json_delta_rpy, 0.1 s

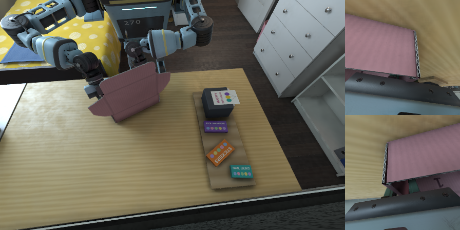R 595 -215 36, 51 17 -84, -34 94 -2, 26. L 518 -8 23, 46 23 -86, -36 93 5, 14. Base. Camera 1057 -25 653, -50 12 -86, 21 98 2

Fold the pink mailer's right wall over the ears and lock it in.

{"right": {"position": {"x": -0.4, "y": -0.9, "z": -1.2}, "rotation": {"roll": -0.6, "pitch": -0.4, "yaw": -0.4}, "grip": 0.34}}
